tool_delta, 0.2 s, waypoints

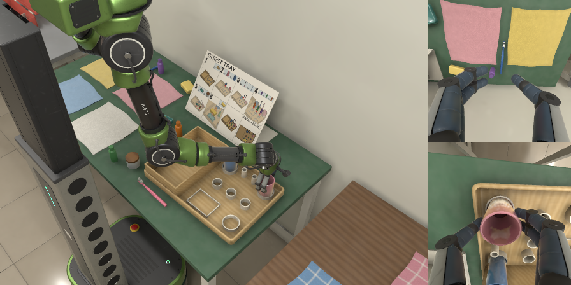R 206 1238 976, 0 100 0, -58 0 -81, 49, tips 0 -33 145, 12 33 147, -12 33 147. L -378 1030 1723, 0 100 0, -66 0 75, 40, tips 0 29 146, 12 -28 146, -12 -28 146. Base. Camera 1312, 0 72 69, 100 0 0

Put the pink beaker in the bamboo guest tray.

R499500506500501500485t500513497i500489498m500488498 L500500500500500500499t500500500i500501500m500501500 B500500500
